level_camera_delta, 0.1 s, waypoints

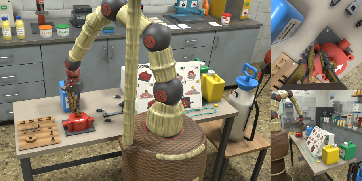R -282 927 1389, 0 100 1, 92 0 -40, 15. Base. Camera 1012, 3 50 87, 100 -6 0

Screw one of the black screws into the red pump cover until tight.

R506500502500387500500 B500500500
